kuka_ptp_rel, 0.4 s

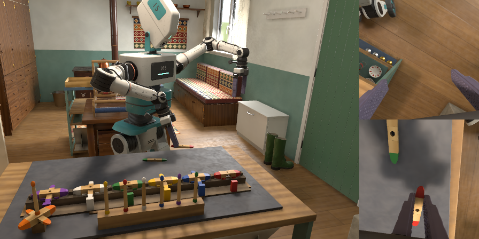R joints 99 57 -122 136 56 -55 53, 373 -168 78, 30 21 -93, -58 82 0, 17. L joints -30 122 28 95 117 -82 19, 440 419 260, 0 0 -100, 0 100 0, 128. Torso joints 369. Base. Camera 1126 -1213 630, -55 78 -31, 81 58 3

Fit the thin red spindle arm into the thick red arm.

R: PTP_REL {A1 -2.55, A2 -10.31, A3 6.98, A4 -12.88, A5 3.84, A6 -7.64, A7 20.60}
R: GRIP(0.3)
L: PTP_REL {A1 0.19, A2 0.00, A3 0.02, A4 0.00, A5 0.05, A6 -0.17, A7 0.00}
SET_torso({t1 -1.2})
